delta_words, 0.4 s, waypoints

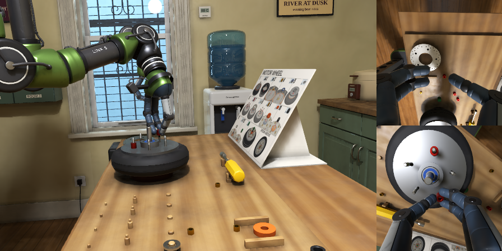R -84 157 817, -3 100 4, -63 -5 77, 3, tips 0 -12 145, 12 8 147, -12 7 147. L -140 116 1154, 0 100 0, 100 0 1, 30, tips 0 24 129, 12 -23 131, -12 -23 131. Base. Camera 284, -1 18 98, 100 4 0

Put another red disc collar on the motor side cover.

R right 1 down 20 near 1 close 3t500503499i500497499m500497499 L right 0 open 1t500500500i500500500m500500500 B500500500
